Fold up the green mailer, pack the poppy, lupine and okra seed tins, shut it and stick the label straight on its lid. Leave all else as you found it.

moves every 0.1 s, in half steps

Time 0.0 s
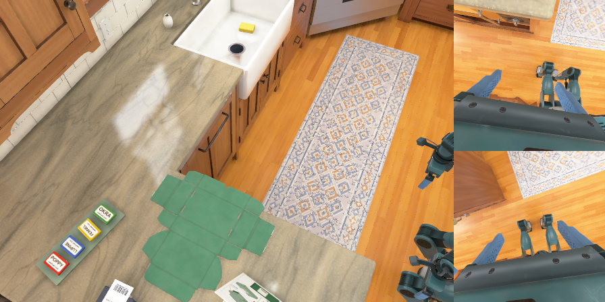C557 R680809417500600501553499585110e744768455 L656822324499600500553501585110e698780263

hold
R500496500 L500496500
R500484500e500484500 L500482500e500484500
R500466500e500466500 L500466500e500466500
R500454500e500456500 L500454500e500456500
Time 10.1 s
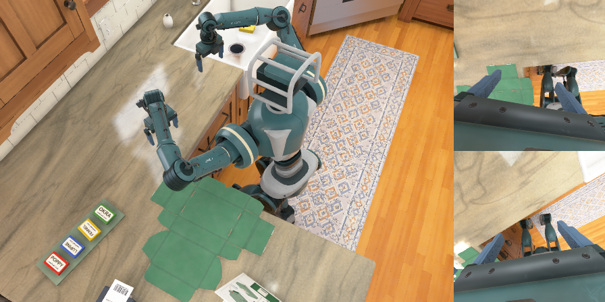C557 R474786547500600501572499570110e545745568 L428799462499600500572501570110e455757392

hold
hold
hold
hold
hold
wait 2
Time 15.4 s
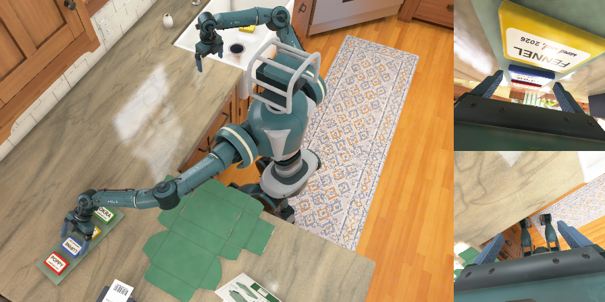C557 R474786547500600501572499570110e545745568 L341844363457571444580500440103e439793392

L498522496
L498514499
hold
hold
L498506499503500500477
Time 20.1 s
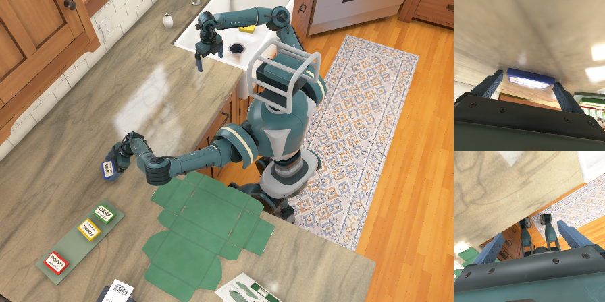C557 R474786547500600501572499570110e545745568 L360848451433571478531500405103e433775406

L500476500
L497454497500498500500
L487442491499496502500
L476442479497494503500
L469454460497490503500
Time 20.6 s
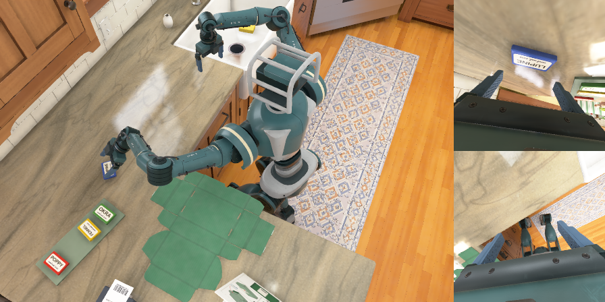C557 R474786547500600501572499570110e545745568 L357836448432570476533500406103e435771404

L466466441498488506500
L473480421498488506500
L482490408496488505500
L486496403495488506500
L489498400495486506500
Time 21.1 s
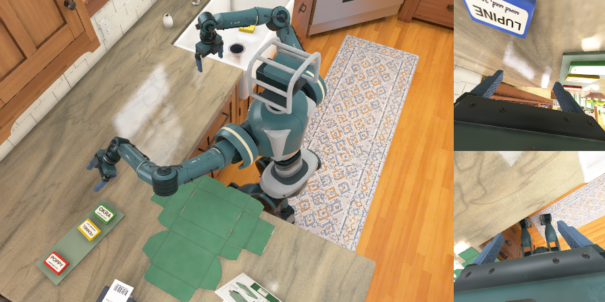C557 R474786547500600501572499570110e545745568 L351830426432566466544499410103e441774395

L490496399498486506500
L491496397498486506500
L491498397495486506500
L490498399495486506500
L490496399496486505500
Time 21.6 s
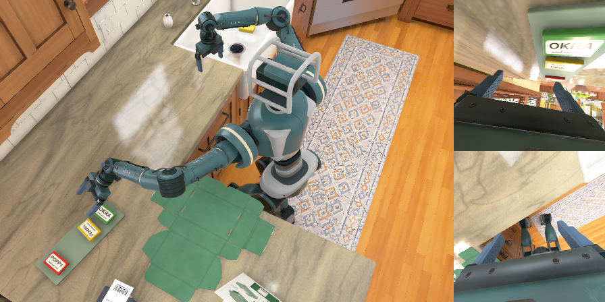C557 R474786547500600501572500570110e545745568 L348830397434560455555499417103e447769391

L490496399496486505500
L490496399495488506500
L487500399496488505500
L479504405498486506500
L471510411498486506500
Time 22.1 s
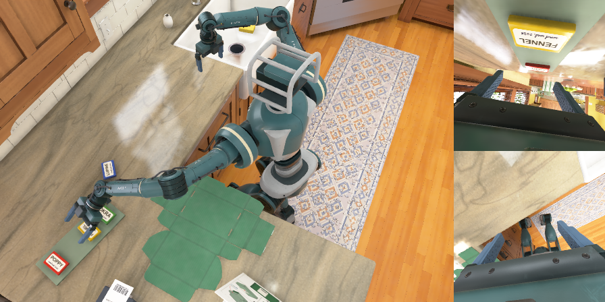C557 R474786547500600501572500570110e545745568 L345829369437556446565499424103e448770390

L459514422495488506500
L453516435496488505500
L460516452497490503500
L471514464497494503500
L486508480497496503500
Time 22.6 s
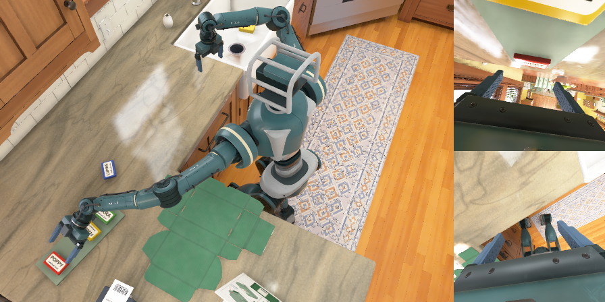C557 R474786547500600501572499570110e545745568 L334833353441552438572500431103e440789391

L497504495
hold
hold
hold
hold
L484514488
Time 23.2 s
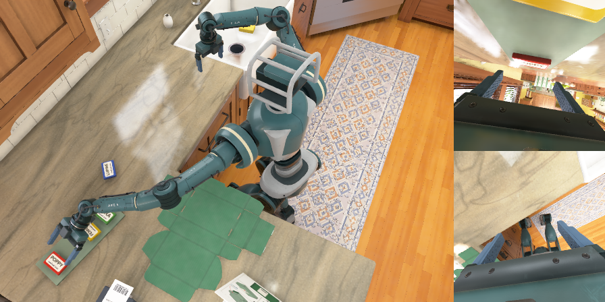C557 R474786547500600501572499570110e545745568 L334833352441551438573500431103e440791391

L471528475
L478550470500498500500
L483548483
L490534494
L494524500
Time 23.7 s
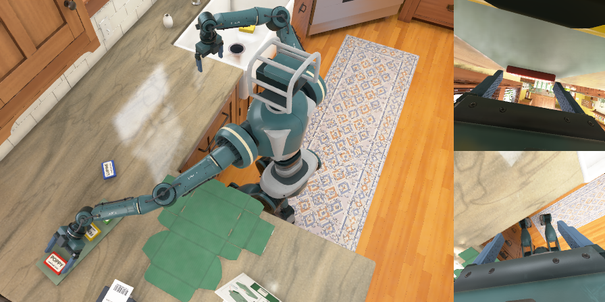C557 R474786547500600501572499570110e545745568 L329843347442552437573500432103e433811401

L497514500500500500500
hold
hold
L500502500500500500477
hold
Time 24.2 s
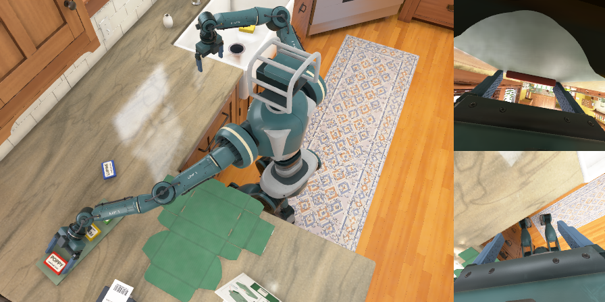C557 R474786547500600501572499570110e545745568 L329845347442551437573500432103e433812403

hold
L498502499
hold
hold
L500498500
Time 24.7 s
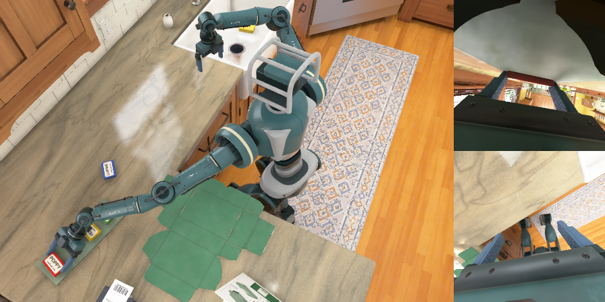C557 R474786547500600501572499570110e545745568 L329845347442551437573500432084e432811403

L507480504
L512460508
L516458512502502501500
L515472519
Re500498500 L515482526500504500500e511402481
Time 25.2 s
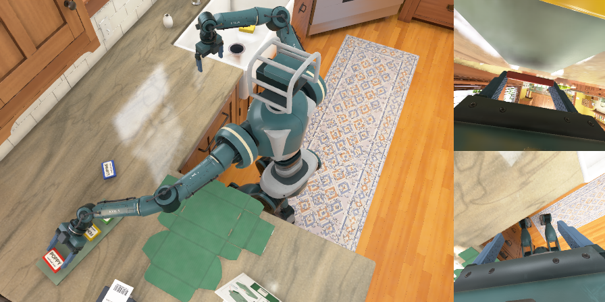C557 R474786547500600501572499570110e545745568 L331837349440551438573501431084e438801393

L517486523500502497500e506404500
L522484517e506420505
L531482540501504498500e516414503
L549480566501508498500
L561488582500506497500
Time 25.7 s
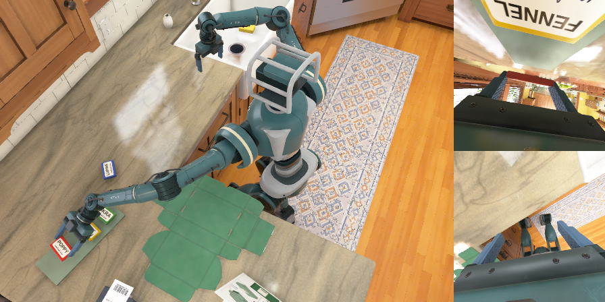C557 R474786547500600501572499570110e545745568 L339832361438551441570501428084e442775393

L559496591498506499500
L552500596500508500500
L549500599500510500500
L549500599500510500500
L547500599500508500500
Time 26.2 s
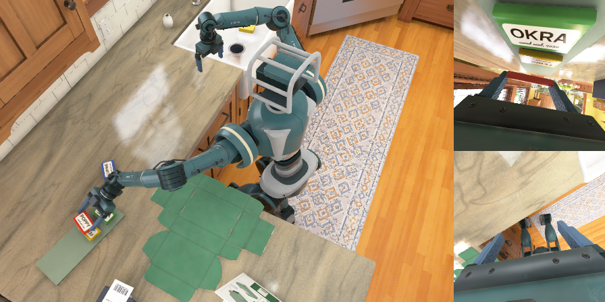C557 R474786547500600501572499570110e545745568 L355833386434551445564500423084e448762395

L548500600500508500500
L548500600500510500500
L549502596500510500500
L553506594500508500500
L555512583500508500500
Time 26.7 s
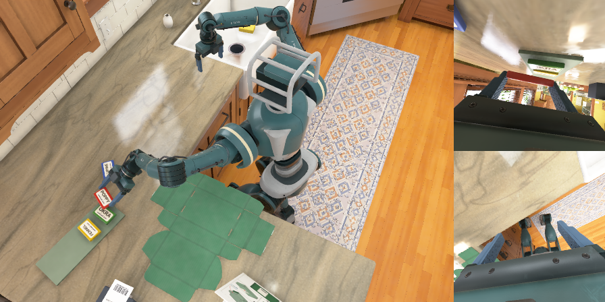C557 R474786547500600501572499570110e545745568 L369834413431552450559500419084e447760396

L555516571499508502500
L549516553500508503500
L541516535
L523510520500502500500
hold
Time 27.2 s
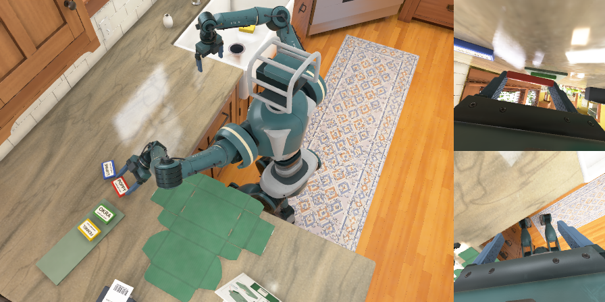C557 R474786547500600501572499570110e545745568 L381838425428551453554500416084e444764397

hold
hold
L500518500
L500536500
L500536500
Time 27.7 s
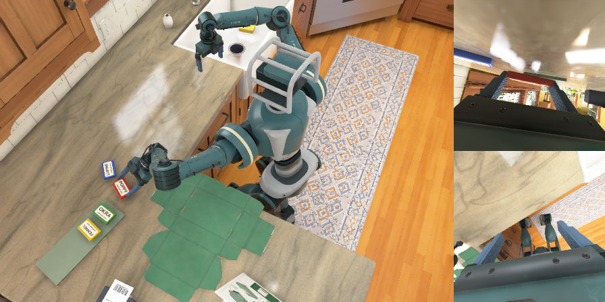C557 R474786547500600501572499570110e545745568 L381843425428551453554500416084e442767397

L500526500
L500518500
L500514500500500500519
hold
hold
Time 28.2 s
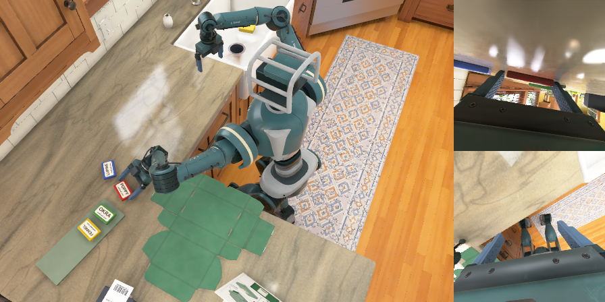C557 R474786547500600501572499570110e545745568 L381847425428551453554500416102e441772397

hold
L502496501
L502480501
L503460503
L503444503
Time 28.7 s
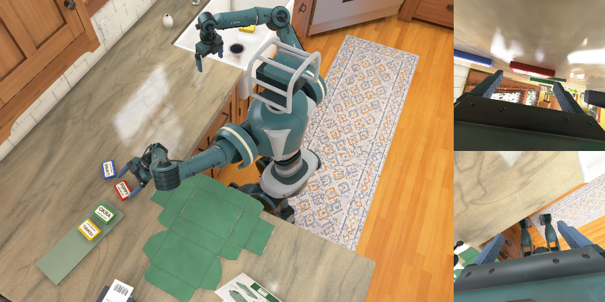C557 R474786547500600501572499570110e545745568 L382841426428551453554500416103e442768397

L502436501
L500436500
L496436499500502500500
L496446499
L497462497
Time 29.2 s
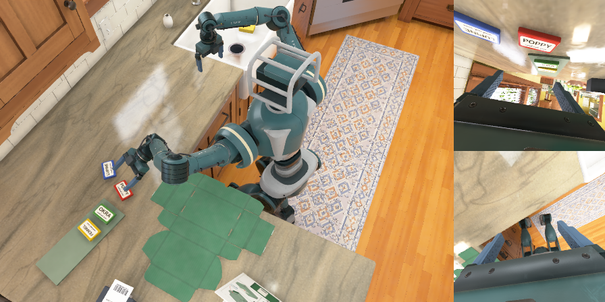C557 R474786547500600501572499570110e545745568 L381825426428551454554500416103e451756397

L497480497
L498494499
hold
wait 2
L500502500503498500500
L498502499507494501500
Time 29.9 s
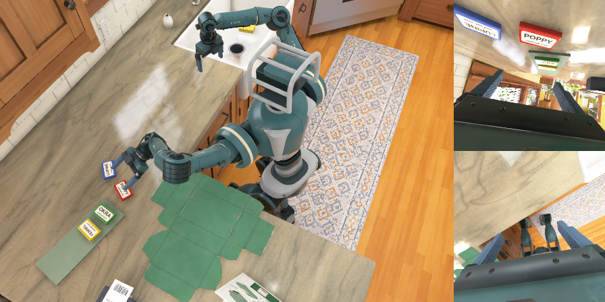C557 R474786547500600501572499570110e545745568 L381823425428552454555501416103e452754396

L497504495511492502500
L495506493517488502500e501522480
L494510495521486503500e498534475
L493512496526482501500e498538475
L493514499528480501500e495542475
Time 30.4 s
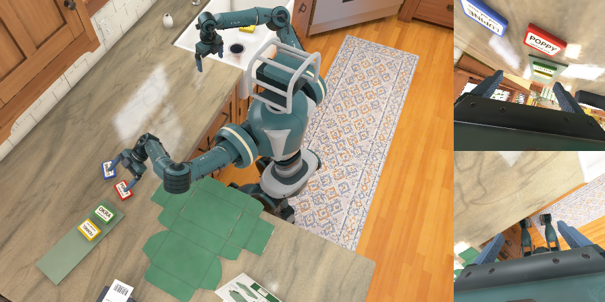C557 R474787547500600501572499570110e545745568 L379826424433560455566518427103e452761391

L492518503534478500500e494550473
L489522509537478500500e491554477
L490524518540476500500e487560481
L489524531542476497500e485566484
L489524543545478494500e478570494
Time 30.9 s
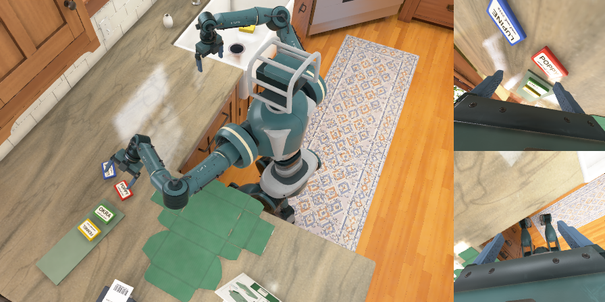C557 R474787547500600501572499570110e545745568 L377832429443576468579541455103e449777385

L487522555545478494500e473570503
L486516568546480493500e470564513
L489508583546482490500e463562524
L491498596545484488500e460556534
L492486607545488488500e458548545
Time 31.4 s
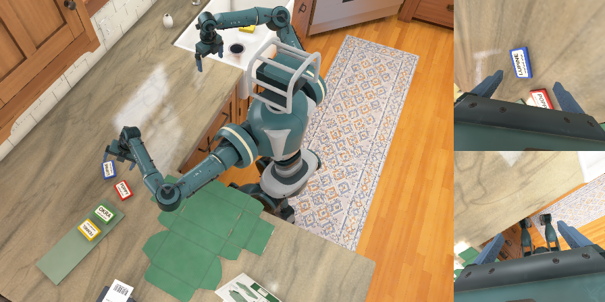C557 R474786547500600501572499570110e545745568 L373834451454589495589545489103e440794390

Re500500500 L495472612543490487500e457538553
L500458619542494486500e456528560
L506442624537496487500e456514565
L514434624535498488500e458502572
L521420619532502488500e463488573
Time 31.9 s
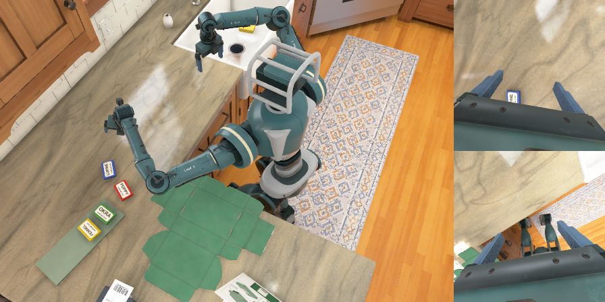C557 R474786547500600501572499570110e545745568 L375820485466590527594533508103e428801408

L528410614528504490500e467478575
Re500500500 L534404607523504491500e474466573
L541400596521504491500e482458566
L544398586518504494500e489452562
L548400576515506495500e494446559
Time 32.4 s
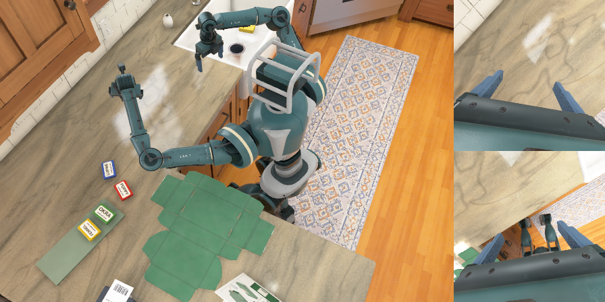C557 R474787547500600501572499570110e545745568 L385793512474585546597524511103e422790428

L551404566513506498500e499446552
L552410556511504499500e503448548
L551418545508504499500e507452541
L547426538507504498500e510454535
L545434531506502500500e512456529
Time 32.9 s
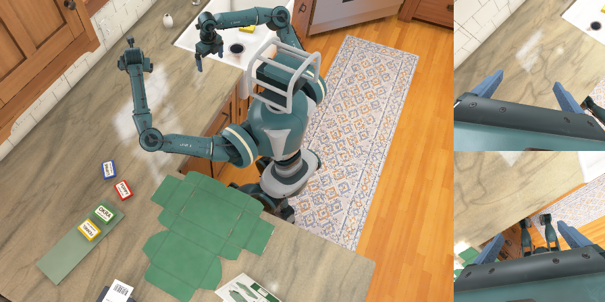C557 R474786547500600501572499570110e545745568 L399770526477581554597521509103e423776441

L538446523504502501500e513462519
L531456516
L524466513503500500500
L516478509503500500500
L507490504
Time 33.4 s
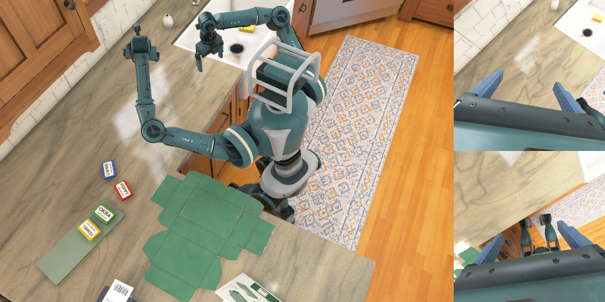C557 R474786547500600501572499570110e545745568 L406760529477580556597521509103e425769446

hold
L500500500
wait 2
B500500501
B499498507
B498496516
B497494526
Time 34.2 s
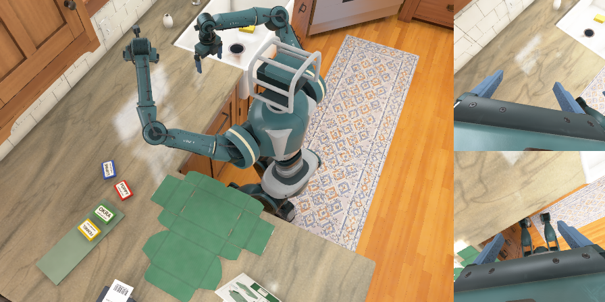C557 R473786545500600501569499572110e544745568 L405760525476580555597521512103e427769443

B496492536
B495489544
B494487551
B493486558
B493485565
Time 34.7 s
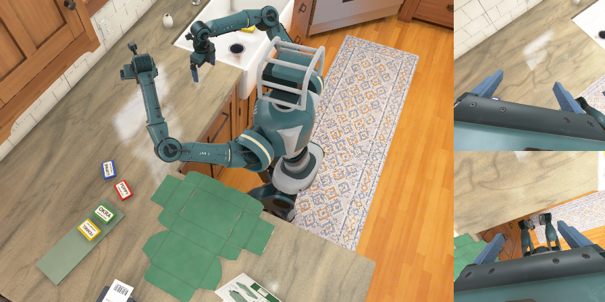C557 R468786532500600501554499584110e533745569 L405760499465580550593521530103e441769425

B492483570
B492482575
B492482576
B492481579
B491481579
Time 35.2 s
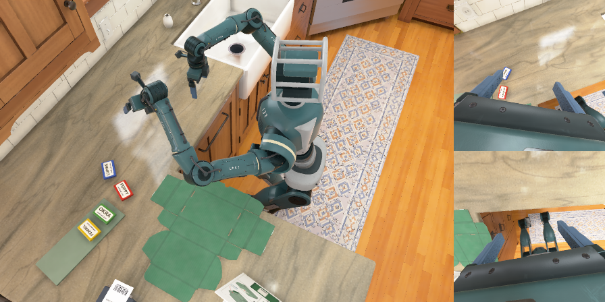C557 R464786511500600501527499596110e517745565 L414760461453580537580521556103e469769401

B491481579
B492482576
B492482574
B492483570
B493484564
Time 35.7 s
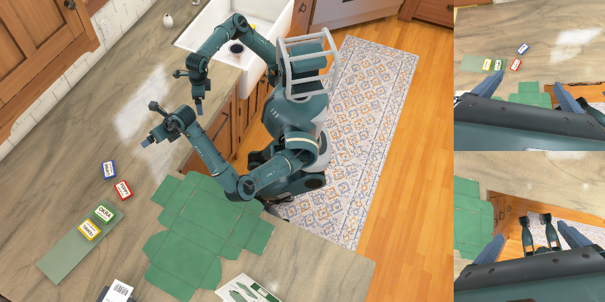C557 R467786490500600501499499600110e502745557 L433760428444580523561521576103e503769386

B494486558
B494488551
B495490544
B496492535
B497494526
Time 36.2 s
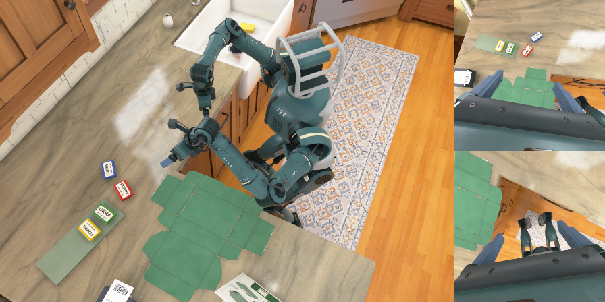C557 R472786478500600501482499598110e494745550 L448760412441580513547521586103e527769381

B498496516
B499498507
B501499506
B504499514
B506499525
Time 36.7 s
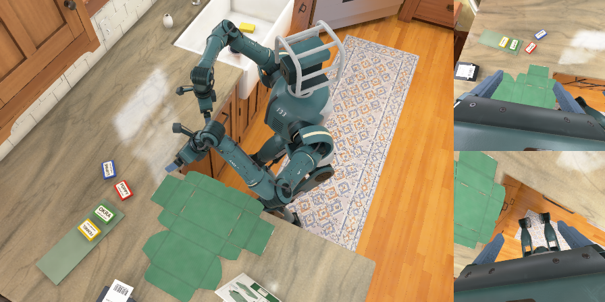C557 R472786474500600500477500597110e491745547 L451760407440580509543522588103e532769381

B509498536
B511497546
B513496555
B515496562
B516496568
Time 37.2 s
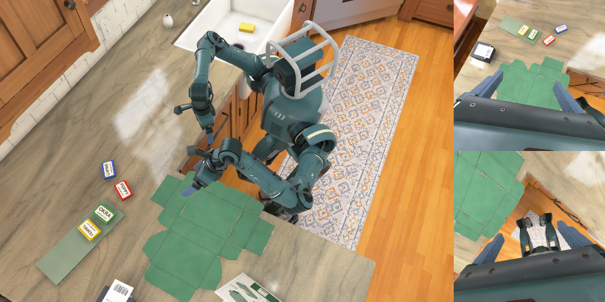C557 R472786454499600500458499591110e477745531 L465760384440580497524521595103e548769375

B517496572
B518496576
B519496577
B519496577
B518496576
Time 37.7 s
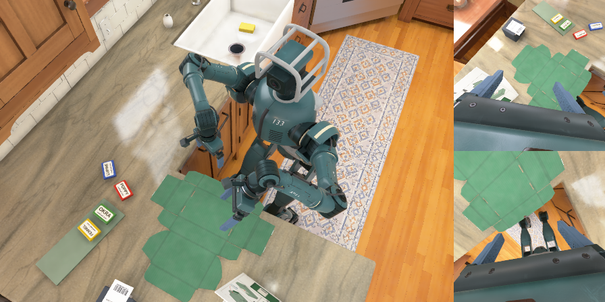C557 R478787426499600500434499575110e461745501 L493760357443580480496521598103e575769373

B517496572
B516496567
B514497560
B513497552
B511497544
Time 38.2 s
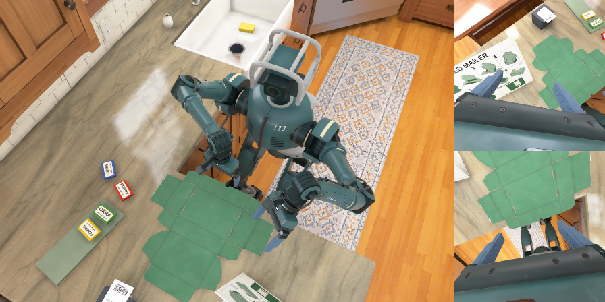C557 R490786406499600500418499557110e456745473 L520760342449580467473521594103e597769377

B508498534
B505499523
B503499512
hold
hold
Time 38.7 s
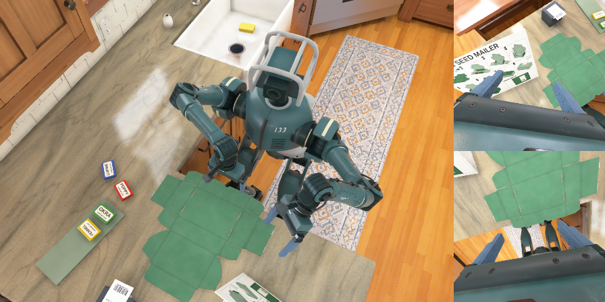C557 R493786401499600500415499552110e455745465 L527760339451580464468521592103e604769379

hold
hold
hold
hold
R470520501500500500460 L493532505504502493460
R438542501500498500460 L484566510507506485460
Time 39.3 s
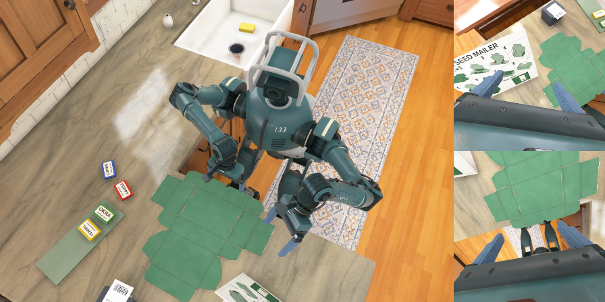C557 R491788401499600500415499552109e453746465 L527762340453581465468521593102e603769379

R416556502500498500460 L477588512510508482460
R412560500500498500460 L477594514511508481460
R411560502500498500460e449532522 L480594514511508481460
R408560502500498500460e453532523 L477594514511508481460
R406562501500498500460e458534521 L477596514511508481460
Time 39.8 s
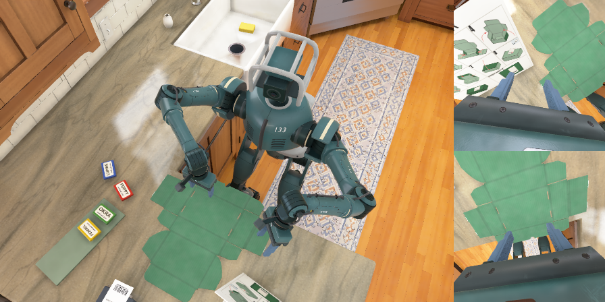C557 R467804401500600500414500550064e438755471 L521788343466591477479516596057e599777375

R408564502500498500460 L477596514511508481460
R408562502500498500460 L477596514510508479460e473522492
R409560501500498500460 L477594514510508479461e468518494
R409560501502498501463 L478592516511508481500
R409560501 L480594514511508481500
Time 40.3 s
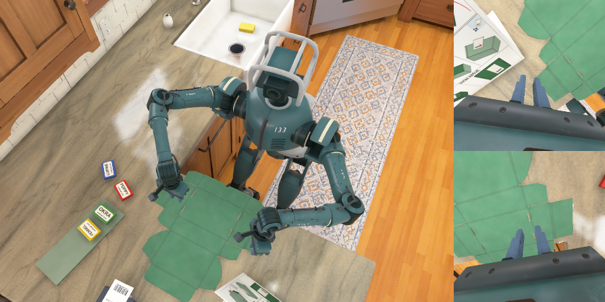C557 R442821401500600500413500549019e429766475 L514814348483598489489509599012e591785373

R408562502 L478594513511508481500
R411562502499498502500 L477592514511506481500
R422568501 L480592514509506484500
R442572500e491532495 L484590510505506488500
R467574498 L488582508504502493500
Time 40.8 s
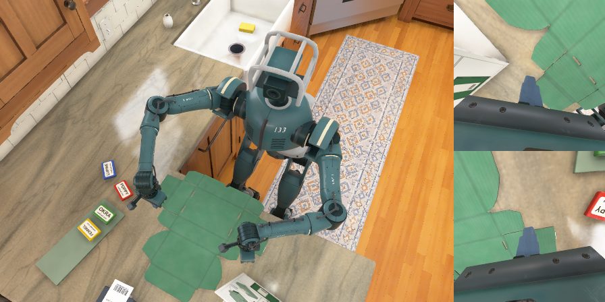C557 R419840401500600500412500548000e424777476 L509840351499600499496501600000e580795372

R490568496 L492568506
R498552499500498500500 L495546503
R501532498 L497526500
R501518498 L498512499e500500500
Le503496500
